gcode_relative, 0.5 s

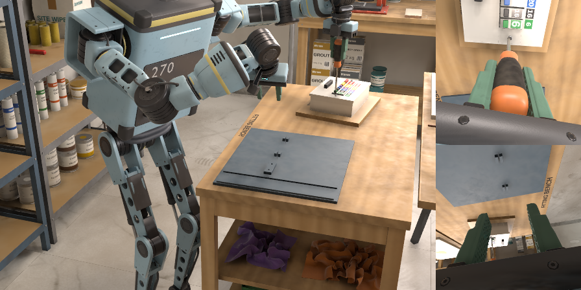R 489 11 1102, -27 49 -83, -87 -49 0, 44. L 392 518 1090, 0 0 -100, 100 10 0, 29. Base. Camera 1457 -1217 1678, -62 65 -43, 73 69 -1

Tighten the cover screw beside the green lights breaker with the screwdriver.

T2 G91 G1 X3.1 Y0.6 Z-5.3 A-0.2 B-0.2 C17.2 S0.0
